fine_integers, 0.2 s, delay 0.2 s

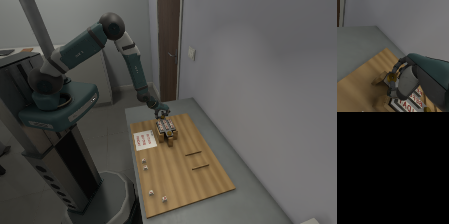R 456 315 99, -1 3 -100, 82 57 1, 11, tips 11 28 108, 20 64 108, 6 44 63. Base. Camera 667 -475 773, -17 77 -61, 98 22 1
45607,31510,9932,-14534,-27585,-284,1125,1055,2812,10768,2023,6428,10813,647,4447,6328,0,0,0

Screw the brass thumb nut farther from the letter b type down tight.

45625,31290,9750,-16585,-24951,-1516,0,2229,5024,9362,2155,4333,9555,647,4545,6233,3,0,-3
